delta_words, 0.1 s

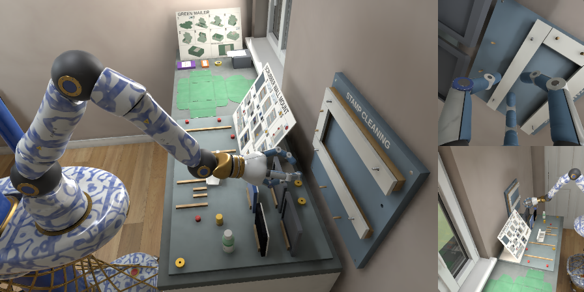R 174 560 505, 95 29 13, 29 -96 2, 38, tips 0 -28 145, 23 13 145, -24 14 145. Base. Camera 801, -3 67 74, 100 4 0

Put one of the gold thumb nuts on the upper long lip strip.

R left 48 down 4 away 28 ccw 3 tipleft 7 close 5t500501501i499499501m501499501
